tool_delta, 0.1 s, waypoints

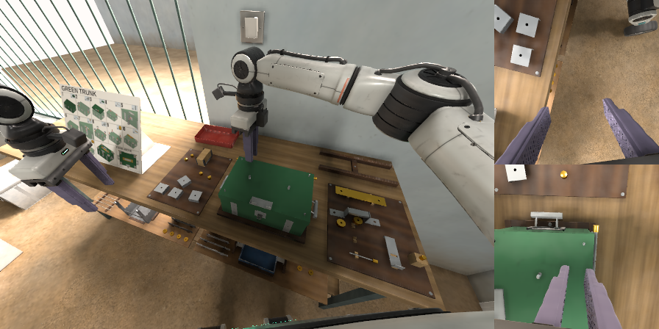R 14 365 399, 4 100 -1, 44 0 90, 23. L -407 381 258, 0 100 -1, 6 -1 -100, 76. Base. Head -6 46. Camera 1322, 0 72 70, 100 0 0

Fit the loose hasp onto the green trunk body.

R501499500500500500500 L499501500501500501500 B431504429 E501500
